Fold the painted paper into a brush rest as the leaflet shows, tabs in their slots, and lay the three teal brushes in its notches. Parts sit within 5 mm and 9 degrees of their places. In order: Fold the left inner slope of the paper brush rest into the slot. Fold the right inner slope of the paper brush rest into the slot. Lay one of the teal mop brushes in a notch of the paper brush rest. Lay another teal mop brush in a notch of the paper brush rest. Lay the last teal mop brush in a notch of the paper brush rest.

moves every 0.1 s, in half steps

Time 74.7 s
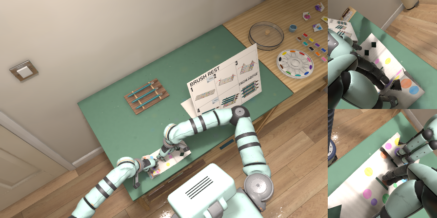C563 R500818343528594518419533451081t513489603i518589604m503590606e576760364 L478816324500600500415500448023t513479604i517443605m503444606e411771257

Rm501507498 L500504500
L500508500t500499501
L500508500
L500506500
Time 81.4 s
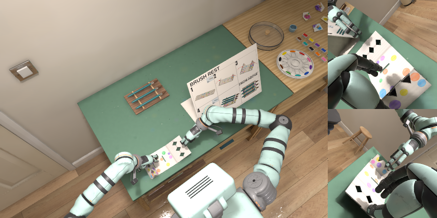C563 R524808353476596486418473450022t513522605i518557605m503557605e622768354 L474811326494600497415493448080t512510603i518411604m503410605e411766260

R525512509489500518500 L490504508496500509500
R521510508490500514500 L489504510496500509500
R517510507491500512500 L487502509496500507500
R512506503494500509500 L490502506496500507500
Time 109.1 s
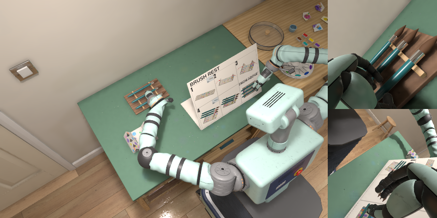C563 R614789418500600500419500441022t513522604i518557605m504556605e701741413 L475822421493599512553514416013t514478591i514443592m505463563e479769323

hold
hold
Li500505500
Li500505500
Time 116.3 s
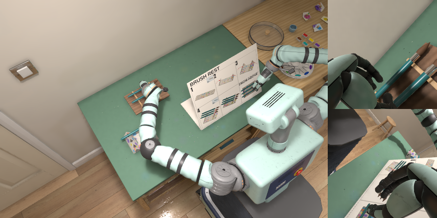C563 R614789418500600500419500442022t513522604i518557605m504556605e701741413 L469813430492599511553514416013t514478590i514442591m505463562e482764330

L501536496
L502528499
L502522499
L501516496
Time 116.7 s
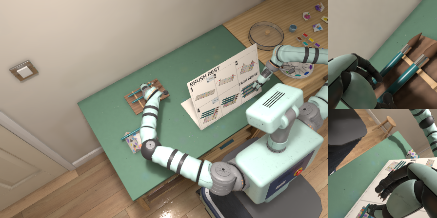C563 R614789418500600500419500442022t513522604i518557605m504556605e701741412 L469819430492599512553514416013t514478590i514442591m505463562e482768331

L499512496
L501510498
L501506498
hold
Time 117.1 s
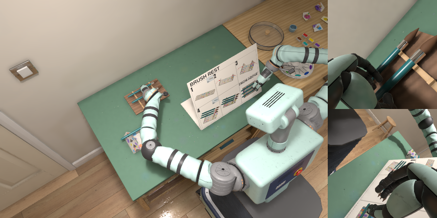C563 R614789418500600500419500441022t513522604i518557605m504556605e701741412 L469822430493599512553514416013t514478590i514442591m505463562e482769331

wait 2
Lt500496500i500505500
hold
Li501505500
Lt501497500i501505500
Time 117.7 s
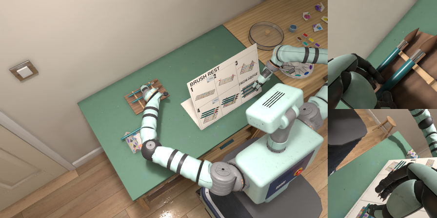C563 R614789418500600500419500441022t513522604i518557605m504556605e701741412 L469822430492599512553514416007t514475590i515447592m505463562e482769331

Li501505500
Lt500498500i500505500
Lt499503500i500505500
Li500505500
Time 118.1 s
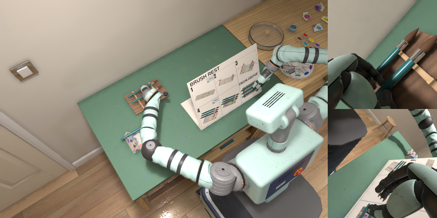C563 R614789417500600500419500441022t513522604i518557605m504556605e701741412 L469822430492599512553514416004t514474591i515452592m505463562e482769331

Lt500499499i500501499
Lt501495498i501502497m500500498
Lt501493497i501504496m500500497
hold
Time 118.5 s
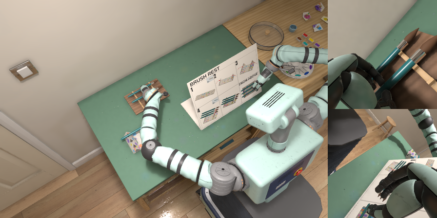C563 R614789418500600500419500441022t513522604i518557605m504556605e701741412 L469822430492599512553514416003t515474590i516453590m505463561e482770331

L501486498t501495498i501505498m500500497
L501468498m500500497
L502448494
L501434490t500494499i500506498m500500497
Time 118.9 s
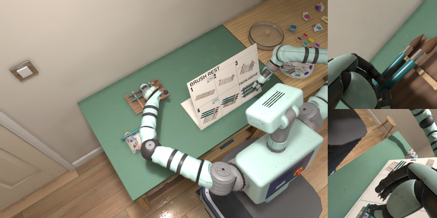C563 R614789418500600500419500441022t513522604i518557605m504556605e701741412 L469816430492599512553514416002t515473590i516454591m505463557e482767330

L498436468502500501500
L494456430505500503500
L492474399509500504500i501506497m500500498
R499496496 L489490383509502504500e476476388
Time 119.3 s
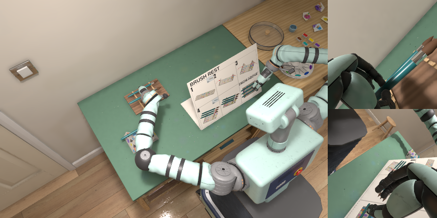C563 R614789418500600500419499441022t513522604i518557605m504556605e701741412 L467806417490598516552519417002t514473591i515454592m506463555e476761315

L489498379509502504500
L489500377509502504500
L490500380507502504500t501494497m500499499
L490500381507500504500
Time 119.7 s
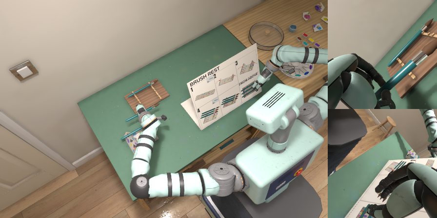C563 R614789417500600500419500441022t513522604i518557605m504556605e701741413 L465806391485596523550528418002t514473591i515454592m506463553e475754288

L490502390507500504500
L492504405507502504500
L496512429505502503500
L499520456
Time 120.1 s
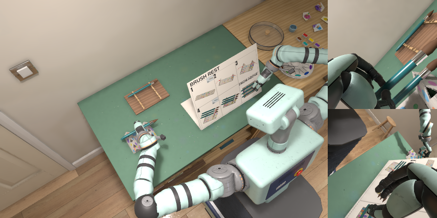C563 R614788417500600500419500442022t513522604i518557605m504556605e701741413 L463807371482594529548534420002t514473590i515454592m506462553e482745270

L499518479
hold
hold
hold
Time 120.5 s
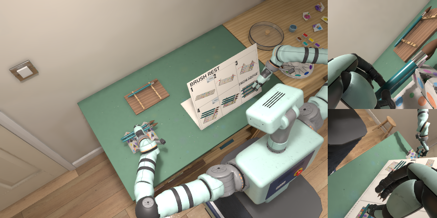C563 R614789417500600500419500441022t513522604i518557605m504556605e701741413 L462810368482594529549534419002t514473590i515454592m506462553e482745269

L501512496501498498500
L502526494502496499500
L502528494502496499500
L503524497
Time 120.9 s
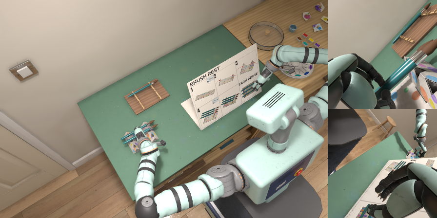C563 R614789417500600500419500441022t513522604i518557605m504556605e701741413 L462815367483594530550534421002t514473590i515454592m506462553e481747270

L503518497
L501510498
L501504498
hold
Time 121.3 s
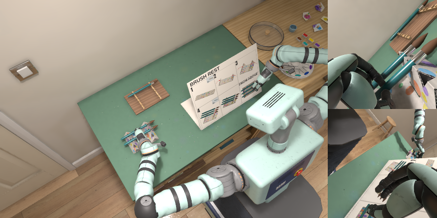C563 R614789417500600500419500441022t513522604i518557605m504556605e701741413 L462818367483594530551534421002t514473590i515454592m506462553e481749270

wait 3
Lt500497499i500503498
Lt500499500i500501500
Lt500501500i500499500
Lt500502500i500498500
Lt500502500i500498500
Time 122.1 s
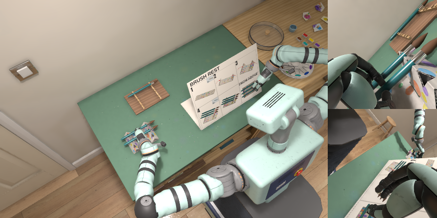C563 R614789417500600500419500441022t513522604i518557605m504556605e701741413 L462818367483594530551534421005t514474590i515452592m506462553e481749270

Lt500503500i500497500
Lt500507500i499491499m500501503
Lt500505500m500500505
Lt500502500m500500505
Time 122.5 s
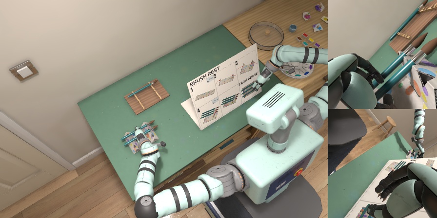C563 R614789417500600500419500441022t513522604i518557605m504556605e701741413 L462818367483594530551534421014t514480590i515444591m506463556e481749270

Lt500499500m500500505
L503484497m500500504
L506464493m500501504
L504444499
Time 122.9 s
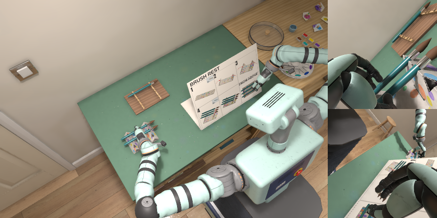C563 R614789417500600500419500441022t513522604i518557605m504556605e701741413 L463813367483594529551534421013t514479590i514442591m506463561e482747269

L504428518499500498500
L501438550497500497500
L499466589495500497500e467540572
L498488615493500496500
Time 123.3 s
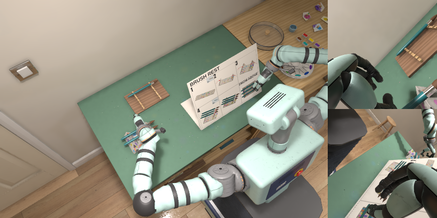C563 R614789417500600500419500442022t513522604i518557605m504556605e701741413 L463803381485595526552530420013t514479590i514442591m506464562e479748276

L500496626491500496500
L502496627490500497500
L502494627492500498500
L502494625493500496500
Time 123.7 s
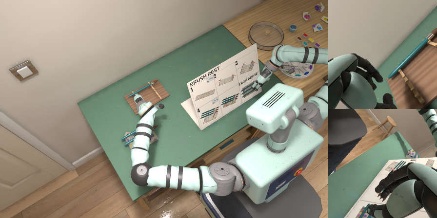C563 R614789417500600500419500441022t513522604i518557605m504556605e701741413 L463803409489598519552522418013t514479590i514442591m506464562e475758303

L502496625493500496500e525518639
L500498618492500498500
L499500607494500500500
L499506582496498499500
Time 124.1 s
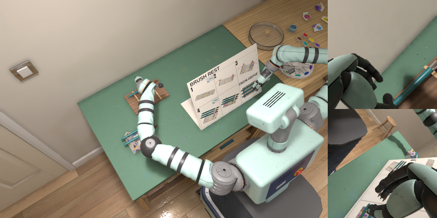C563 R614789418500600500419500441022t513522604i518557605m504556605e701740413 L463804434493599512552514416013t514479590i514442591m506464562e482761332

L499514549
L500516523
L498508506501500502500
hold
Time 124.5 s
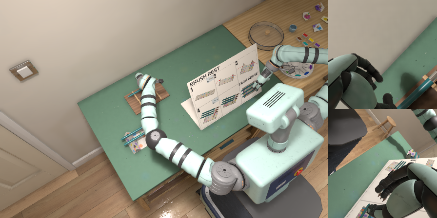C563 R614789417500600500419500441022t513522604i518557605m504556605e701740413 L463806440493599512552514416013t514479590i514442591m506464562e488764340

hold
hold
L499510496
L499524496
L499534498
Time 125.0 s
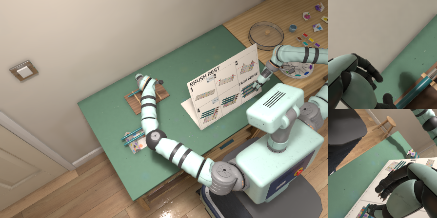C563 R614789417500600500419500442022t513522604i518557605m504556605e701740413 L463809439492599512552514416013t514479590i514442591m506464562e488765340

L499540498
L501536496
L501528496
L499522496
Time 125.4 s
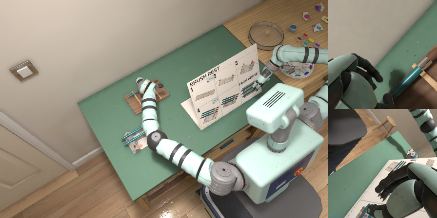C563 R614789418500600500419500441022t513522604i518557605m504556605e701740413 L462818439492599512552514416013t514479590i514442591m506464562e488769341

L501516496
L503514497
L501512498
L501506498
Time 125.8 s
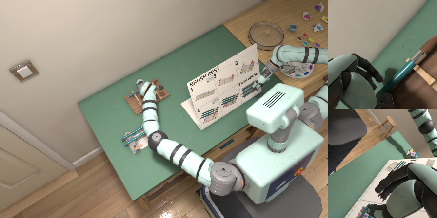C563 R614789417500600500419500441022t513522604i518557605m504556605e701740413 L462822439492599512552514416013t514479590i514442591m506464562e489771341

hold
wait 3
Lt501497500i500502500
Lt501495500i501505500
hold
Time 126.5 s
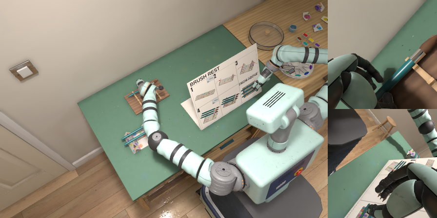C563 R614789418500600500419500441022t513522604i518557605m504556605e701740413 L462822439492599512552514416010t514477590i515444591m506464562e489772341

Li500505500
Lt500498500i500504500
Lt499503500i500504501
Li501505501
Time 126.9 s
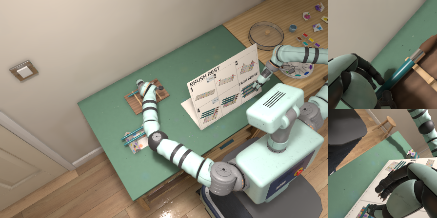C563 R614789417500600500419500441022t513522604i518557605m504556605e701740413 L462822439492599512552514416006t515475591i515450592m506464562e489772341

Li501505500
Lt500502500i501506500
Lt501500500i500504499
Lt501497499i500502498
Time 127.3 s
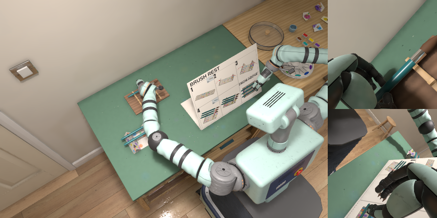C563 R614789418500600500419500441022t513522604i518557605m504556605e701740413 L462822440492599512552514416006t514478591i516455592m506464562e489772341

Lt501494498i501503497m500500498
L501492496t500493498i501504497m500500497
L501476496t500495498
L501456496t500495498i501507497m500500497
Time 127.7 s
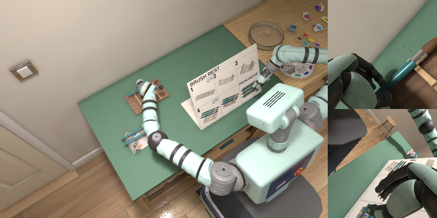C563 R614789418500600500419500441022t513522604i518557605m504556605e701740413 L462820439492599512553514416003t515474590i516455591m506463560e489771341

L503438490m500500497e491468496
L504430478
L505446443504500501500m500500497
L506468406505500503500
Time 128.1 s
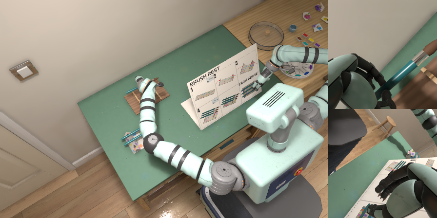C563 R614789418500600500419499441022t513522604i518557605m504556605e701740413 L463808434491599513552516416002t514474590i516455592m506463556e483764333

L506486382507500504500
L507494373508502502500m500500498
L508498374506502502500
L510500374505500503500e490470381
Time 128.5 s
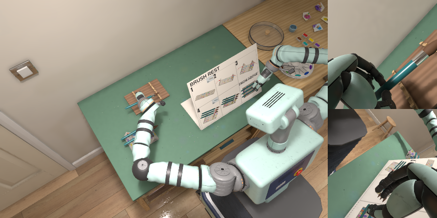C563 R614789417500600500419500442022t513522604i518557605m504556605e701741413 L464806408488597519551523417002t514474590i516455592m506463554e475760305

L510500374507500504500
L508500374507502504500m500499499
L508500376505502503500
L509500380506502502500
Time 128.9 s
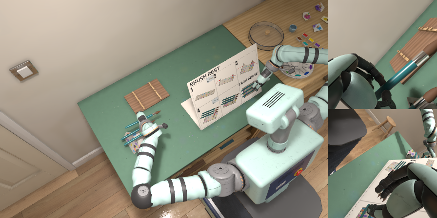C563 R614789417500600500419500441022t513522604i518557605m504556605e701741413 L466806381484595525550530419002t514474590i516455592m506463553e478750279

L508502392506500502500
L507506411503500503500
L506514439
L505522466500502500500
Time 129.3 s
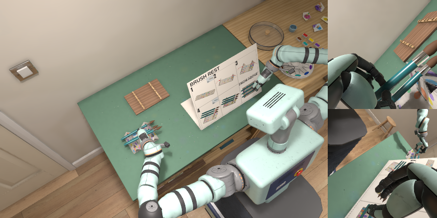C563 R614789417500600500419500442022t513522604i518557605m504556605e701741413 L467808362482594529549534420003t514474590i516455592m506462553e486739265

L502516484
hold
hold
hold
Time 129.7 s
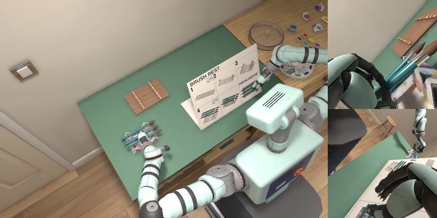C563 R614789417500600500419500441022t513522604i518557605m504556605e701741413 L467810360482594529548534419003t514474590i516455592m506462553e486739264

L501510498501496498500
L501524498502492499500
L501528498502492499500
L503524497501494498500
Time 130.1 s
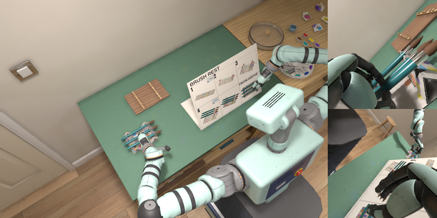C563 R614789417500600500419500441022t513522604i518557605m504556605e701741413 L467815360482594529553534422003t514474590i516455592m506462553e484742266

L503518497500496500500
L501510498
L501504498
hold
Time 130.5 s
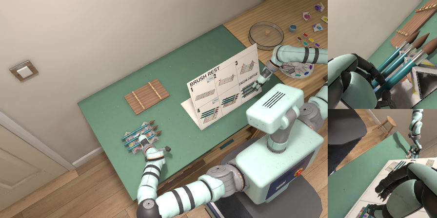C563 R614789417500600500419500441022t513522604i518557605m504556605e701741413 L467818360482594529554534423003t514474590i516455592m506462553e483744267

L502498499
hold
Lt501497499i500505497
Lt500499500i500502499
Lt500501500i500499500
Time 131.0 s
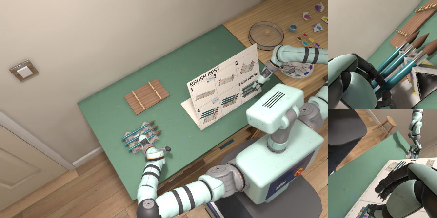C563 R614789417500600500419500441022t513522604i518557605m504556605e701741413 L467818360482594529554534423003t514474590i516454592m506462553e483744267

Lt500501500
Lt500502500i500498500
Lt500503500i500498500
Lt500506499i500493499m500500501
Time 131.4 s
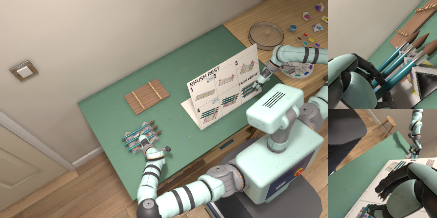C563 R614789417500600500419500441022t513522604i518557605m504556605e701741413 L467818360482594529554534423006t514476591i516452593m506462553e483744267

Lt499506500i499490499m500501505
Lt500503500m500500505
Lt500499501m500500505
L501494498t500497500i499499500m500500505
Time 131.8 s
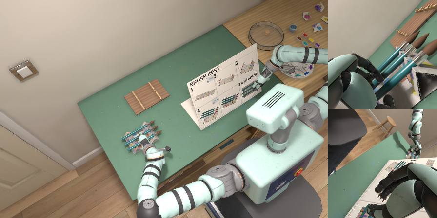C563 R614789417500600500419500441022t513522604i518557605m504556605e701741413 L467818360482594529554534423016t514481591i515443592m506463558e483744267

L503478495
L506460491m500501503
L506442493
L502432494
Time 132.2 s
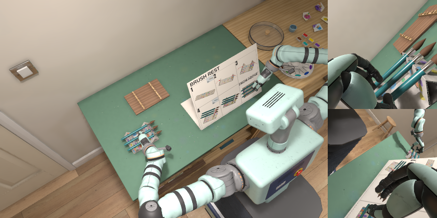C563 R614789417500600500419500441022t513522604i518557605m504556605e701741413 L468810359481594529554534423013t514479590i514443592m506464562e486739264

L492424483
L485422469
L480430459e548452465
L478440457
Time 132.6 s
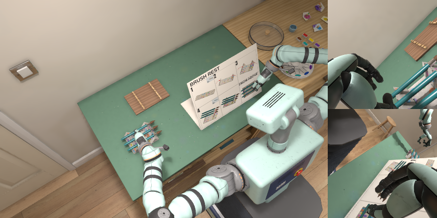C563 R614789417500600500419500441022t513522604i518557605m504556605e701741413 L465795353481594529554534423013t514479590i514443592m506464562e496728257

L481456464
L488472476
L493484488
hold
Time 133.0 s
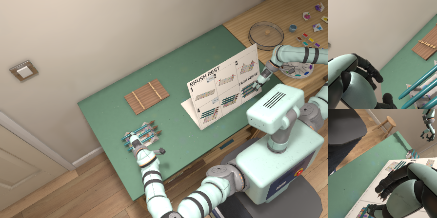C563 R614789417500600500419500442022t513522604i518557605m504556605e701741413 L461788348482594529554534423013t514479590i514443592m506464562e503722254

hold
hold
hold
hold
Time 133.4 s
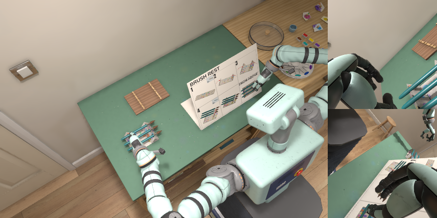C563 R614789417500600500419500441022t513522604i518557605m504556605e701741413 L461788348482594529554534423013t514479590i514443592m506464562e503722254

L502498499
hold
hold
hold
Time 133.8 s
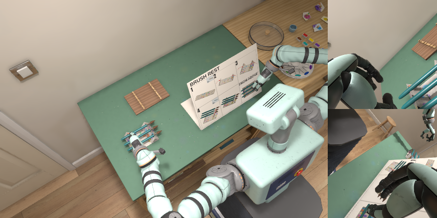C563 R614789417500600500419500441022t513522604i518557605m504556605e701741413 L461788348482594529554534423013t514479590i514443592m506464562e503722254

done
